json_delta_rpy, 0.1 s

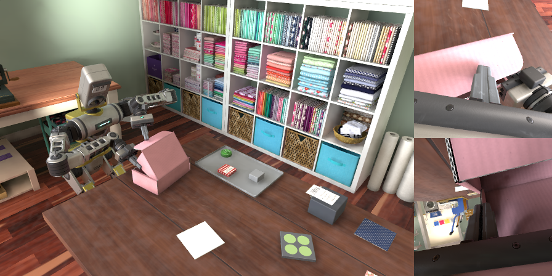R 492 -112 122, 91 -2 -41, 2 100 0, 2. L 452 -14 221, 66 -43 -62, -55 -83 0, 0. Base. Camera 1414 -955 962, -47 74 -49, 84 55 2

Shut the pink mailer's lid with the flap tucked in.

{"right": {"grip": 0.00}}
